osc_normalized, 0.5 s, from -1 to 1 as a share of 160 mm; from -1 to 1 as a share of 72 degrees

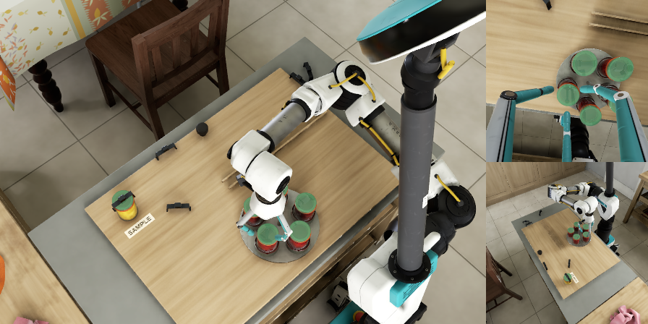R 394 120 140, 0 0 -100, -37 -93 0, 63, tips 0 -38 200, 33 19 200, -33 19 200. Base. Camera 33 514 1461, 36 -32 -88, -67 -75 0

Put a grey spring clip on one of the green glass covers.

[0.303, 0.141, 0.003, -0.003, -0.005, -0.278, 0.37, 0.000, 0.021, 0.000, -0.016, -0.008, -0.002, 0.014, -0.006, 0.000, 0.000, 0.000, 0.000]
